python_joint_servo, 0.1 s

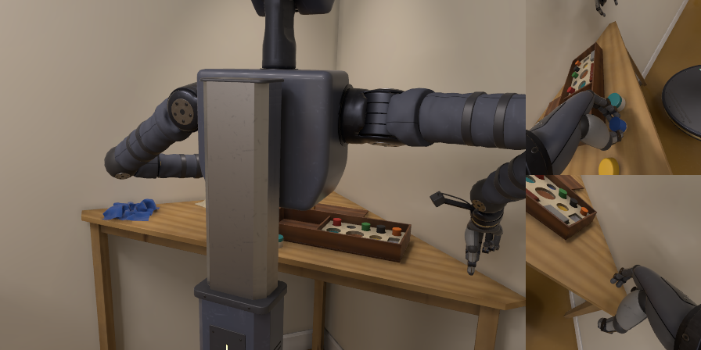R joints 75 113 -120 135 21 -29 60, 291 -408 92, 0 0 -100, 100 0 0, 71, tips 15 4 124, 24 90 125, 6 90 125, -10 41 66, -21 39 60. L joints 8 60 -35 119 75 -56 -41, 362 204 44, 0 0 -100, -25 97 0, 19, tips 15 -28 124, 24 -63 126, 6 -63 125, -10 -42 56, -22 -41 51. Torso joints 748. Base. Camera -849 -402 550, 87 42 -24, 44 -90 1
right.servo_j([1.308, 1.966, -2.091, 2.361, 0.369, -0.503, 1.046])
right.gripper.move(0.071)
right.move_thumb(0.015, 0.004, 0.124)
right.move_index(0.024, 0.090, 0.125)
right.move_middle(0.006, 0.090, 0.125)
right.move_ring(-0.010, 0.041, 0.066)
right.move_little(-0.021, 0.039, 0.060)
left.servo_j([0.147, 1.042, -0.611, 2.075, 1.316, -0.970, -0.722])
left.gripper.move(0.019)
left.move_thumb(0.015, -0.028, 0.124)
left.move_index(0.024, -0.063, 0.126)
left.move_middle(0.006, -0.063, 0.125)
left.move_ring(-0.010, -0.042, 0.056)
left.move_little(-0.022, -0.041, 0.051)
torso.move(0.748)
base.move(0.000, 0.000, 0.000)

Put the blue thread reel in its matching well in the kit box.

right.gripper.move(0.070)
right.move_thumb(0.015, 0.003, 0.124)
left.servo_j([0.173, 1.075, -0.586, 2.128, 1.345, -1.003, -0.677])
left.gripper.move(0.005)
left.move_thumb(0.016, -0.042, 0.121)
left.move_index(0.022, -0.054, 0.123)
left.move_middle(0.006, -0.057, 0.123)
left.move_ring(-0.011, -0.042, 0.056)
left.move_little(-0.021, -0.041, 0.051)
